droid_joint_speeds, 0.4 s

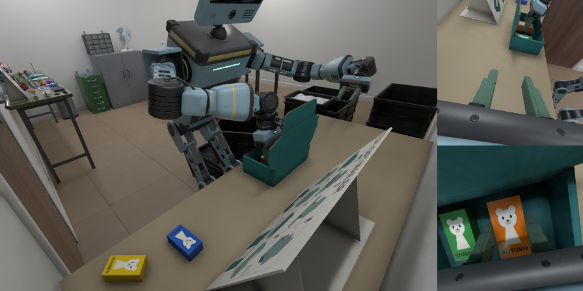R joints 119 37 -101 107 -108 75 -106, 536 -157 43, 26 -1 -97, -1 -100 0, 43. L joints 90 45 -44 67 -57 88 -74, 597 261 170, -1 -89 -46, -100 2 0, 38. Torso joints 379. Base. Camera 870 -717 478, -64 58 -50, 69 72 -5

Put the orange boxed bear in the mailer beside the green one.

[-0.06, 0.00, -0.03, -0.02, -0.06, -0.06, -0.01, 0.49, 0.00, 0.00, 0.00, 0.00, 0.00, 0.00, 0.00, 0.65, 0.000, 0.000, 0.000, 0.000]
